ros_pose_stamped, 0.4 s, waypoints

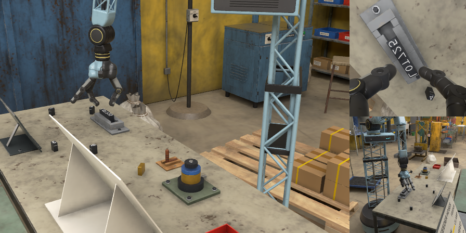R 617 216 98, 1 3 -100, 96 28 2, 39, tips 0 -32 175, 30 122 160, 0 30 178, -30 121 160. Camera -113 1720 651, 25 -90 -35, -96 -27 0
pose: {position: {x: 0.6168, y: 0.2160, z: 0.0976}, orientation: {x: -0.598, y: -0.801, z: -0.016, w: 0.004}}
gripper: {position: 0.0386}
thumb: {thumb_x: 0.0000, thumb_y: -0.0322, thumb_z: 0.1755}
index: {index_x: 0.0303, index_y: 0.1218, index_z: 0.1596}
middle: {middle_x: 0.0000, middle_y: 0.0297, middle_z: 0.1776}
ring: {ring_x: -0.0303, ring_y: 0.1214, ring_z: 0.1599}

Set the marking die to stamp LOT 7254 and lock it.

pose: {position: {x: 0.6442, y: 0.1926, z: 0.0976}, orientation: {x: -0.801, y: -0.598, z: -0.016, w: -0.008}}
thumb: {thumb_x: 0.0000, thumb_y: -0.0325, thumb_z: 0.1754}
index: {index_x: 0.0303, index_y: 0.1238, index_z: 0.1573}
middle: {middle_x: 0.0000, middle_y: 0.0300, middle_z: 0.1776}
ring: {ring_x: -0.0303, ring_y: 0.1230, ring_z: 0.1582}
